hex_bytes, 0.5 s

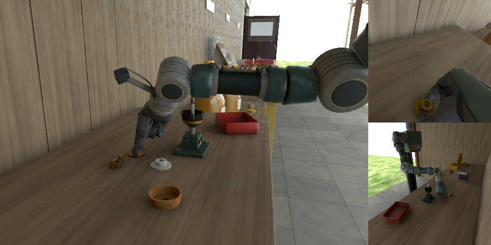R -115 249 674, -32 95 -5, -18 -1 98, 12, tips 16 28 124, 15 66 125, 7 45 62, -10 43 56, -22 42 51. Camera 269, 0 26 96, 100 -1 0

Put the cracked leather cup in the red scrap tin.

83480D750800800800C237EF7958008008648018017ED8868027E686C8077E484A
